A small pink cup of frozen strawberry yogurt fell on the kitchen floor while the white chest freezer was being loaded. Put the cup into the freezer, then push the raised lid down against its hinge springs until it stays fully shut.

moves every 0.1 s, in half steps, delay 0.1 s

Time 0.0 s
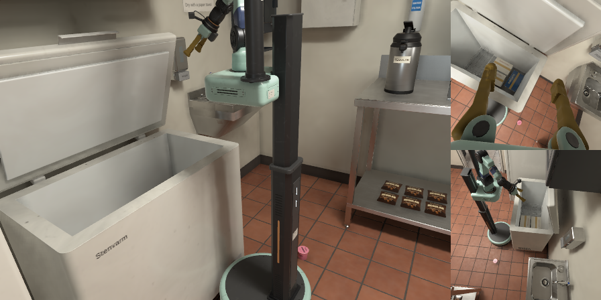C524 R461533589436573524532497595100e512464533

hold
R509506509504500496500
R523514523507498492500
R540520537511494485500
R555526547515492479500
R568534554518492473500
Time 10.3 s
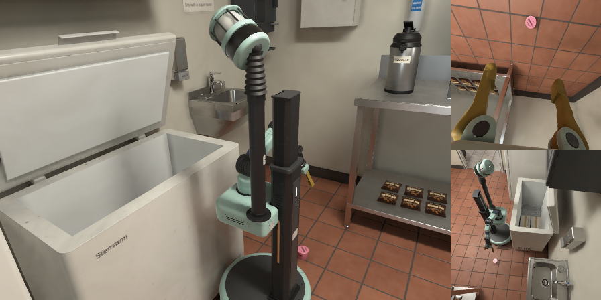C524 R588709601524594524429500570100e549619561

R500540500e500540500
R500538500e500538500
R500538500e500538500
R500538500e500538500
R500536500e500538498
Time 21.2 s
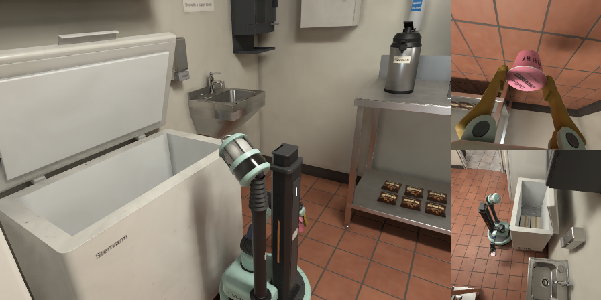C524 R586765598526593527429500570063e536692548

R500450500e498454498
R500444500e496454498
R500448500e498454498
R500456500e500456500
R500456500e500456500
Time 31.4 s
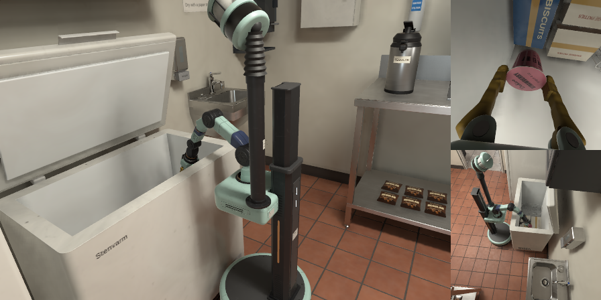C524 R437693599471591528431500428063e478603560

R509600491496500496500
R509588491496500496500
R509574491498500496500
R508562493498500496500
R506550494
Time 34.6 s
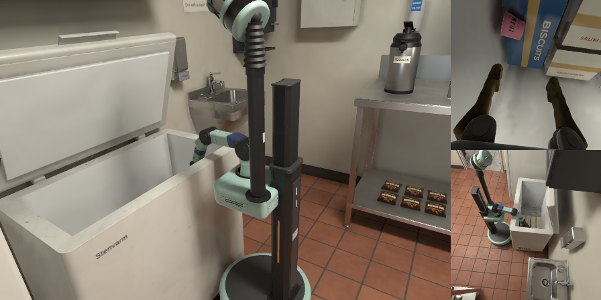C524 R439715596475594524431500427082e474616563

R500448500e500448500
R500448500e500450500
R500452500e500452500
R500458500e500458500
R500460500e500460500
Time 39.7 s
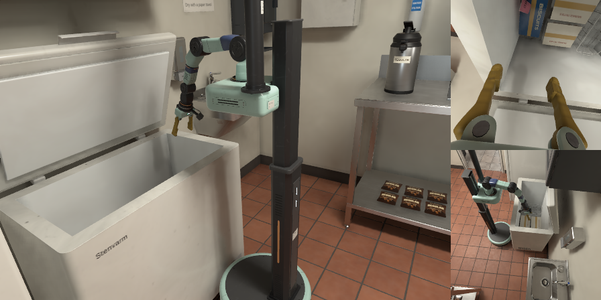C524 R439622596474593524431500428082e474523563

R488410501509498509460
R486400501509498509500
R486394499511498511460
R484392499511496513460
R484390501511496513462
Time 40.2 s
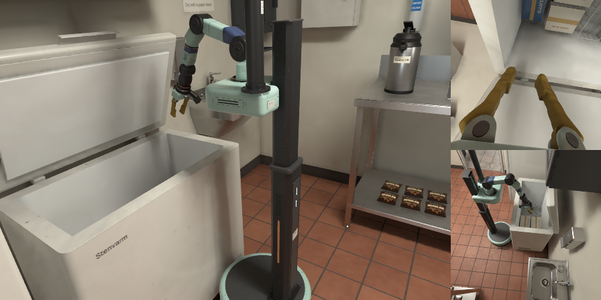C524 R436595596464588532433500426023e478501558

R482388501511496513500
R482388499511498513500
R482390499513498513500
R482390499513496513500
R482388499513496515500
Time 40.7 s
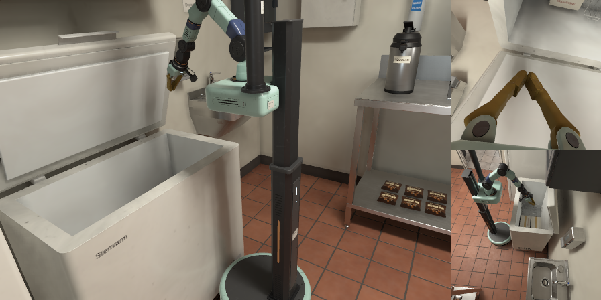C524 R431566596453579540435500424000e487484549

R480388499513496517500
R480388499513496517500
R478388499515496517500
R478386497515496519500
R476386498517496521500
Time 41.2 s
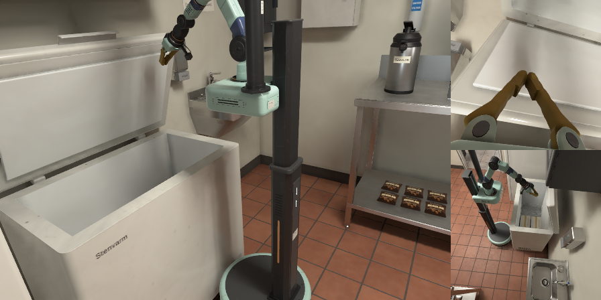C524 R427537596441565548437500422000e497476539

R472388500518496525500
R462390506520496527500
R453396513520496527500
R441412524518496525500
R432432532515496521500
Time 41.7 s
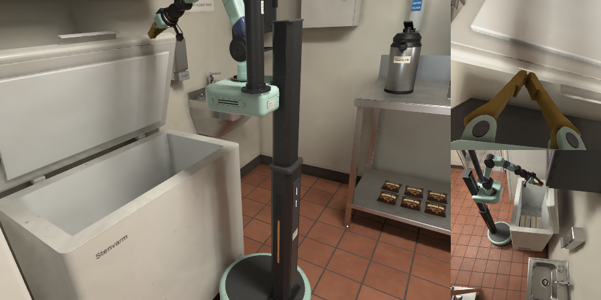C524 R416510598428543554440500420000e499474537

R428456541513498515500
R431476545509498511500
R437492542507500510500
R444502540
R452506535
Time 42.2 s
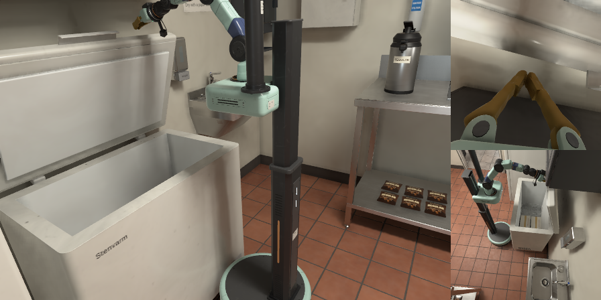C524 R399504609424532556441500419000e485484546

R458510533
R464514526500500500500
R471520522498500498500
R481526515498500496500
R491526509498500496500e485526513
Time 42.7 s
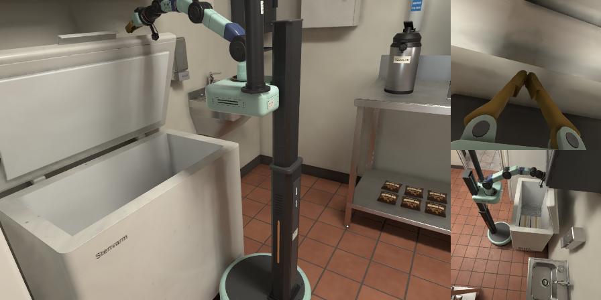C524 R390509616424534556441500419000e476498553

R496516502498500496500e492510507
R500506500e498504502
hold
hold
hold
R506504496496500496500
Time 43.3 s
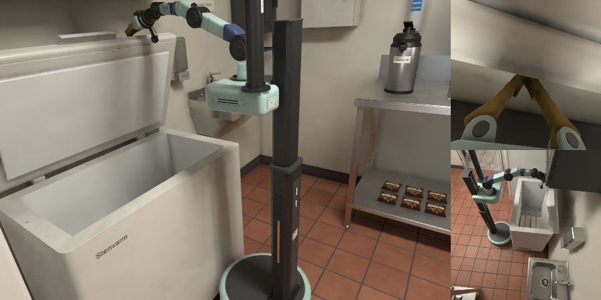C524 R390511616425536555441500419000e475499554

R513510491493500490500
R517512489491500487500
R519514487489500487500
R521514485489500487500
R525516482489500485500
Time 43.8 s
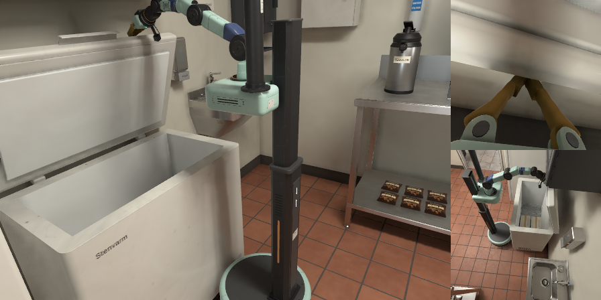C524 R394513613429548552441500419000e476496553

R529520478487500483500
R531522478487500481500
R531524478487500481500
R533530478487500481500
R540538471487500483500
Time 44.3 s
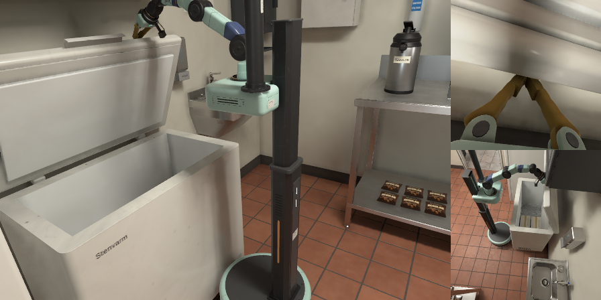C524 R401517608438564546441500419000e478493552

R550548465487500485500
R556558460487500485500
R557566458489500485500
R557572458489500485500
R557574458489500485500
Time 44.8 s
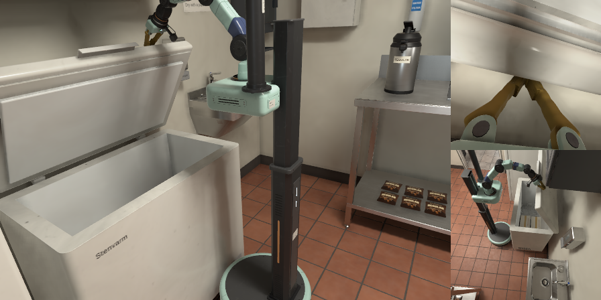C524 R416529597446575540441500419000e488480544

R559576456489500487500
R561574454489500487500
R561576456489500487500
R557576458489500487500
R554580460491500487500
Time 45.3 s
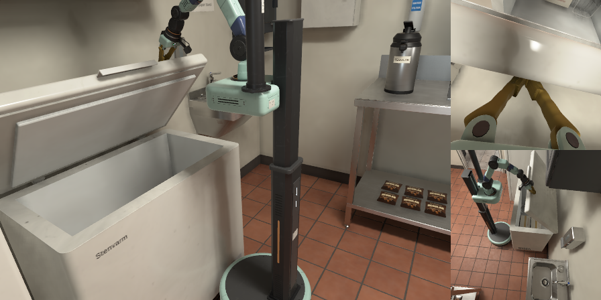C524 R432546585455583533441500419000e495476539

R550582463491500487500
R550584465491500489500
R546586467491500491500
R542586469493500492500
R540588471493500492500
